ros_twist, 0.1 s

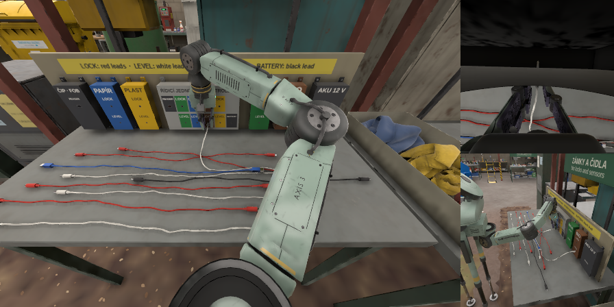R 790 95 81, 21 0 -98, 2 -100 0, 21. Base. Head 0 42. Camera 240 0 407, 74 0 -67, 0 -100 0

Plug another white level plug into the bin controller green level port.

twist: {linear: {x: -0.123, y: 0.064, z: 0.069}, angular: {x: 0.00, y: 0.00, z: 0.22}}
gripper: {position: 0.021}
cmd_vel: {linear: {x: 0.000, y: 0.000}, angular: {z: 0.00}}
head: {pan: 0.00, tilt: 0.00}
